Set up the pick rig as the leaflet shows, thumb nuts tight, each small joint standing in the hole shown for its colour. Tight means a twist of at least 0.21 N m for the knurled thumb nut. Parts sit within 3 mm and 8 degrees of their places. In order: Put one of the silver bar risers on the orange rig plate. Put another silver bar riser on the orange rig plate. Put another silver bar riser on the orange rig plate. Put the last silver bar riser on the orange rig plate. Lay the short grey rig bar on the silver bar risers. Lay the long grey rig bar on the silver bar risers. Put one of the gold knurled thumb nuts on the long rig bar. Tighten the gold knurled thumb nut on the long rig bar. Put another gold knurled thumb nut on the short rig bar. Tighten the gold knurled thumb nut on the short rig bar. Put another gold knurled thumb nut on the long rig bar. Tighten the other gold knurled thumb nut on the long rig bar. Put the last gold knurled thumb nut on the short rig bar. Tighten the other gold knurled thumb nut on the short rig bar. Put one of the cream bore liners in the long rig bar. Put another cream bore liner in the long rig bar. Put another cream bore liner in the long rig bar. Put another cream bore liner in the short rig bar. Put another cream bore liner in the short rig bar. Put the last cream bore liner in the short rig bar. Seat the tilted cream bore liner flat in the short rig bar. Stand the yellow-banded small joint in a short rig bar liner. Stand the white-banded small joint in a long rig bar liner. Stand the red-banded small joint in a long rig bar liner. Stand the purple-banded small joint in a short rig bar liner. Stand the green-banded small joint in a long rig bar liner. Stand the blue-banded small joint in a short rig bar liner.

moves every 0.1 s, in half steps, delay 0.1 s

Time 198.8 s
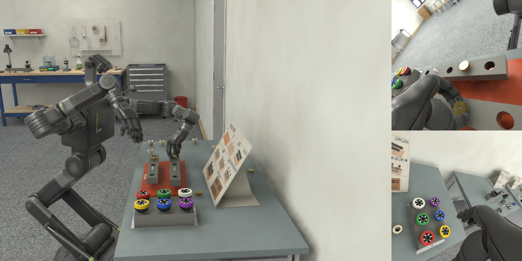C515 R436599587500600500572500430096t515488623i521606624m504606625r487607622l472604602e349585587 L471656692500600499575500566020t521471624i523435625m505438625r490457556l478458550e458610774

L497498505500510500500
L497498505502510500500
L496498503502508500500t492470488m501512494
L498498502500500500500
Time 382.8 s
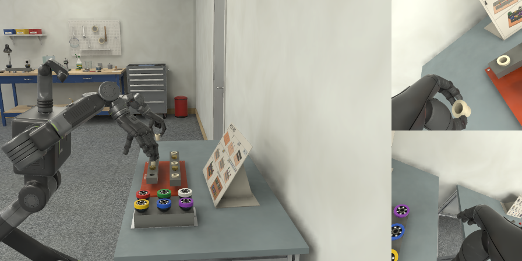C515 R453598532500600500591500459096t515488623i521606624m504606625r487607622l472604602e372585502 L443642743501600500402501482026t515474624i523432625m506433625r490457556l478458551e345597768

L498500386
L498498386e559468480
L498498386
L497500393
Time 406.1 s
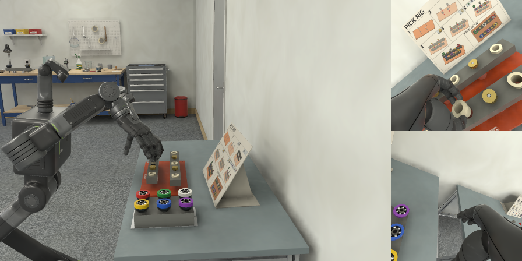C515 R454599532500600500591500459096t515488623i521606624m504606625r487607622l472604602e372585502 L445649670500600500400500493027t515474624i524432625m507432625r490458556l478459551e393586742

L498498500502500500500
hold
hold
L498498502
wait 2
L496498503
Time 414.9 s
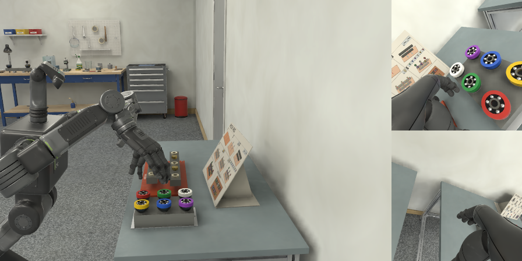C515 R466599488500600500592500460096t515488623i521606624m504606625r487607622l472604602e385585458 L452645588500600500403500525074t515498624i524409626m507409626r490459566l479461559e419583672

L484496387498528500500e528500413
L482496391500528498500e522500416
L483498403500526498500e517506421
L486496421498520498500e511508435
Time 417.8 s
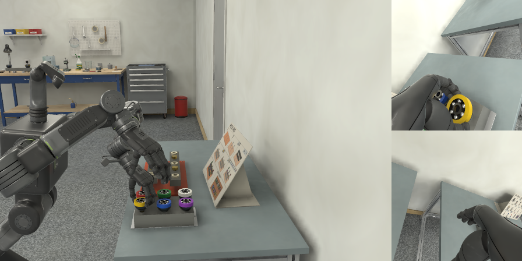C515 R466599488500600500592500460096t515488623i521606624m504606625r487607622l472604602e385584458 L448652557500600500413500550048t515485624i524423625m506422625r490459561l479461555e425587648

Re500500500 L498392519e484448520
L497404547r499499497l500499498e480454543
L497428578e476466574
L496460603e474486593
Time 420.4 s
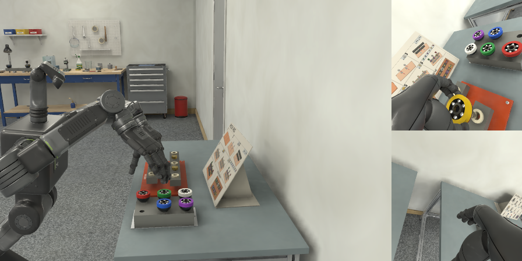C515 R466599488500600500592500460096t515488623i521606624m504606625r487607622l472604602e385585458 L448635637501600500413500550048t514485624i524422625m506422625r490457556l478459551e382591715

hold
L498498500
L496502501
L496506501
L496508501
L498508500
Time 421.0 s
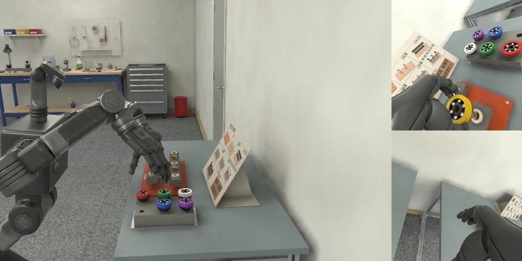C515 R466599488500600500592500460096t515488623i521606624m504606625r487607622l472604602e385585458 L448636637501600500413500550048t514485624i524422625m506422625r490457556l478459551e382592715

L498508500
L498506500
L498506500
L498506500
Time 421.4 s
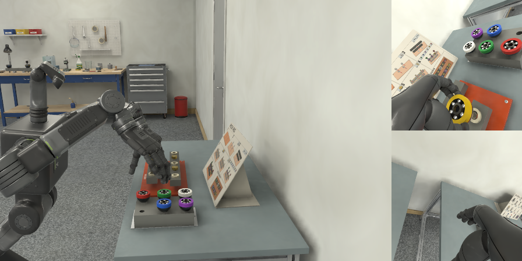C515 R466599488500600500592500460096t515488623i521606624m504606625r487607622l472604602e385585458 L448639637501600500413500550048t514485624i524422625m506422625r490457556l478459551e383593715

L496506501
L496508501
L498508502
L498508500
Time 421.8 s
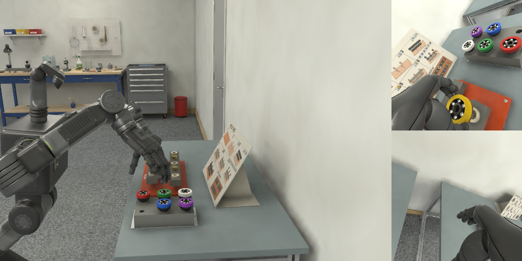C515 R466599488500600500592500460096t515488623i521606624m504606625r487607622l472604602e385585458 L448642637501600500413500550048t514485624i524422625m506422625r490457556l478459551e383594715

L498506500
L498506500
L498506500t502473494m501515496
L498506500e500498500
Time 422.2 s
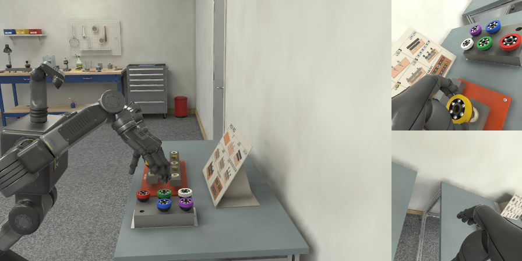C515 R466599488500600500592500460096t515488623i521606624m504606625r487607622l472604602e385585458 L448644637501600500413500550048t514485624i524422625m506422625r490457556l478459551e383595715

L496506501e498494500
L496506501
L498508500
L498508500
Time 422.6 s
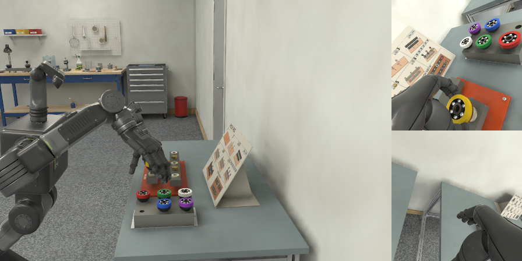C515 R466598489500600500592500460096t515488623i521606624m504606625r487607622l472604602e385584458 L448646637501600500413500550048t514485624i524422625m507422625r490457556l478459551e383594715

L498506500
L498506500
L498506500
L498508500t501486498i499507499m500508498
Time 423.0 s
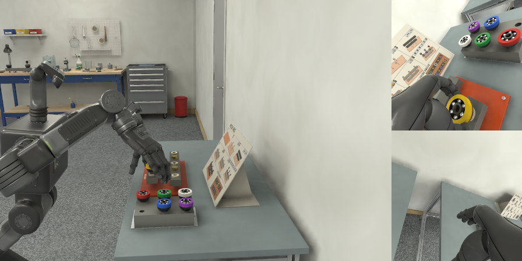C515 R466599488500600500592500460096t515488623i521606624m504606625r487607622l472604602e385584458 L448649637501600500413500550048t514485624i524422625m507422625r490457556l478459551e383596715

L496506501t500499500i500501500m500501500
Lt500501500i500499500m500499500
Lt500501500i500498500m500498500
Lt500501500i500498500m500498500
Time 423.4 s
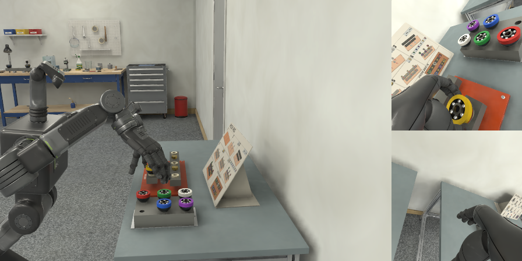C515 R466598488500600500592500460096t515488623i521606624m504606625r487607622l472604602e385584458 L448650637501600500413501550052t514488624i525421625m507420626r490457556l478459551e383596715

Lt500502500i500497500m500498500
Lt501508500i499492500m500492500r500501504l500500502
Lt501507500i499493500l500501503
Lt501504500m500496500r500502507l501502506
Lr500501504l500501503
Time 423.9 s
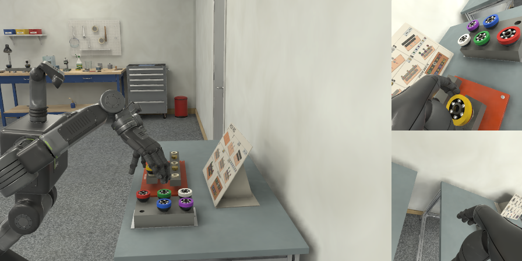C515 R466599488500600500592500460096t515488623i521606624m504606625r487607622l472604602e385584458 L448650637501600500413500550067t515494624i524413625m507412626r490459560l478460554e383596715

L498494500498500502500
L498484500r500500502l500500502
L500466500t500504500i500496500m500496500
L504446497r500500502
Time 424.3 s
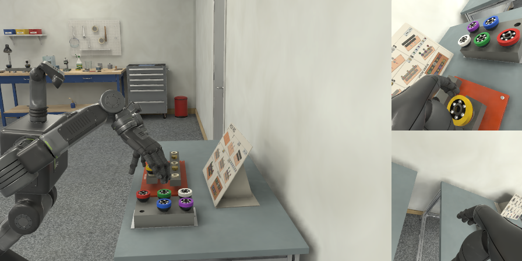C515 R466599488500600500592500460096t515488623i521606624m504606625r487607622l472604602e385584458 L448647637500600500413500550068t515495624i524412626m507412626r490459564l478460557e383595715

L516444478t500503500r500500502l500500502
L539462447
L556484422e586478438
L564500412l501501501e590482427
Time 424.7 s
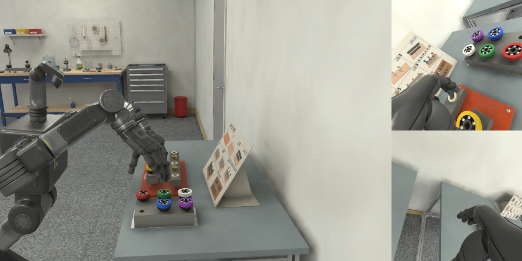C515 R466598489500600500592500460096t515488623i521606624m504606625r487607622l472604602e385584458 L453639630499600499413500550074t515498624i524409625m507409626r490459565l478460559e388592711

L566508409e583488424
L564510410e577494417
L562512410
L562508412500502498500
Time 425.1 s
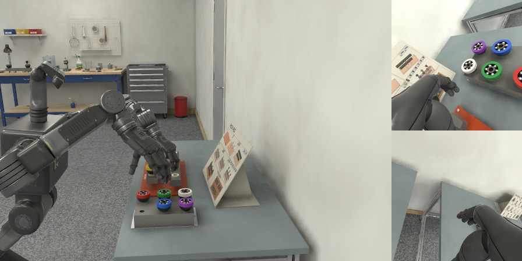C515 R466598488500600500592500460096t515488623i521606624m504606625r487607622l472604602e385585458 L467641611499600500413499550074t515498624i524409625m507409626r490459566l479461560e406589695

L564512412
L566510411
L559510419e542506406
L548506433
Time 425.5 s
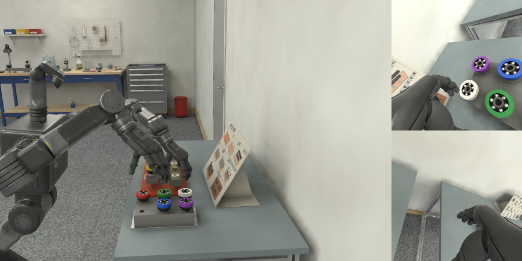C515 R466599488500600500592500460096t515488623i521606624m504606625r487607622l472604602e385584458 L482644590498600500414499551074t515498624i524409625m507409626r490459566l479461560e421591671

L537504450
L524500469
L511500486
hold
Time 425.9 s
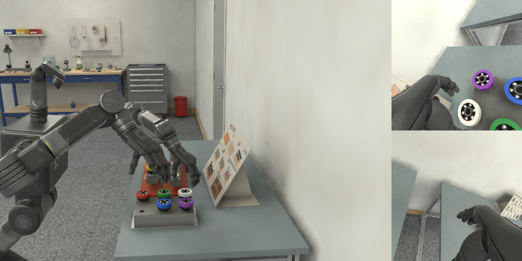C515 R466599488500600500592500460096t515488623i521606624m504606625r487607622l472604602e385585458 L488645582499600500414499551074t515498624i524409625m507409626r490459566l479461560e424592661

L498498500
hold
hold
L498504502
L499512504
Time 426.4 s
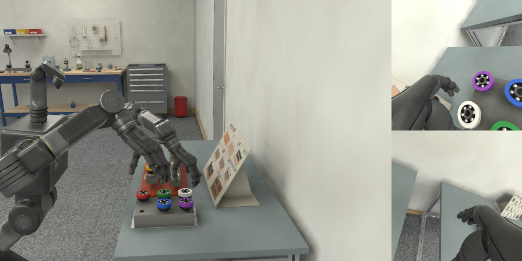C515 R466599488500600500592500460096t515488623i521606624m504606625r487607622l472604602e385585458 L488645582499600500414500550074t515498624i524409625m507409626r490459566l479461560e424593661

L499524504
L499534504500500498500
L496540503
L498538502t500497500i500502500m500502500
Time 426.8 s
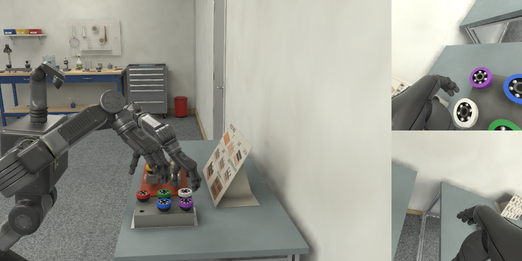C515 R466599488500600500592500460096t515488623i521606624m504606625r487607622l472604602e385585458 L488652582500600500414500551074t515498624i524409625m507409626r490459566l479461560e425596662

L498528502t500492500i500508500m500508500
L498518500t500488500i500512500m500512500
Lt500489500i500512500m500512500
Lt500489500i500512500m500513500
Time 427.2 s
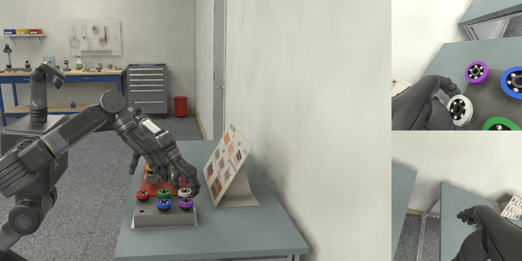C515 R466599488500600500592500460096t515488623i521606624m504606625r487607622l472604602e385585458 L488657582500600500414500550053t515488625i524420626m507420626r490459566l479461560e425599662

L498498502t500499500i499500500m500501499
Lt501490499i499502499m499504498r500500499l500499498
Lt501479497i499506499m499508497r500500497l501500497
Lt502474495i499510498m499511497l501500497
Lr500500497l501500497
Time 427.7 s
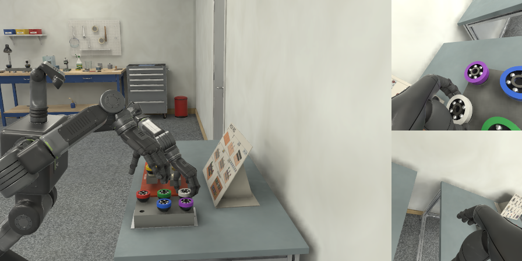C515 R466599488500600500592500460096t515488623i521606624m504606625r487607622l472604602e385585458 L488657582500600500414500550049t515486624i523422625m506421625r490459564l479461558e425599662

Lt501474495i499514498m500515497r500500497
L498492502l500500498
L498482502r500500497l500500498e500486498
L498460502e498474498
